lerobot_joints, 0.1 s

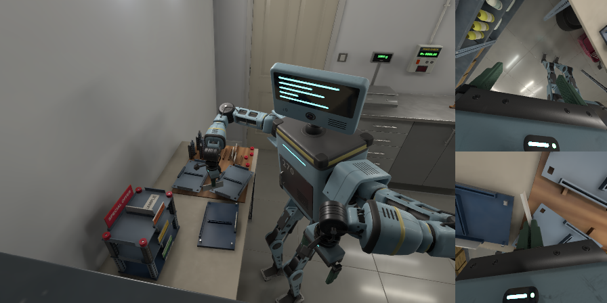R joints 107 57 -112 115 -96 72 59, 407 -287 104, 0 0 -100, -3 -100 0, 3. L joints 24 109 3 131 114 -88 40, 287 392 317, 0 0 -100, 0 -100 0, 110. Torso joints 496. Base. Camera 694 672 1032, -30 -76 -58, -93 37 0
{"right_j1.pos": 106.6, "right_j2.pos": 57.3, "right_j3.pos": -112.1, "right_j4.pos": 114.5, "right_j5.pos": -96.0, "right_j6.pos": 72.0, "right_j7.pos": 59.2, "right_grip.pos": 2, "left_j1.pos": 23.8, "left_j2.pos": 109.5, "left_j3.pos": 3.1, "left_j4.pos": 131.2, "left_j5.pos": 113.7, "left_j6.pos": -88.0, "left_j7.pos": 39.6, "left_grip.pos": 100, "t1.pos": 495.7, "forward.pos": 0.0, "left.pos": 0.0, "turn_left.pos": 0.0}

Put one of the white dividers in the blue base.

{"right_j1.pos": 106.3, "right_j2.pos": 47.1, "right_j3.pos": -111.2, "right_j4.pos": 111.2, "right_j5.pos": -94.7, "right_j6.pos": 71.8, "right_j7.pos": 75.6, "right_grip.pos": 0, "left_j1.pos": 24.5, "left_j2.pos": 109.4, "left_j3.pos": 2.9, "left_j4.pos": 131.2, "left_j5.pos": 113.8, "left_j6.pos": -88.2, "left_j7.pos": 39.5, "left_grip.pos": 100, "t1.pos": 494.6, "forward.pos": 0.0, "left.pos": -0.1, "turn_left.pos": 0.0}
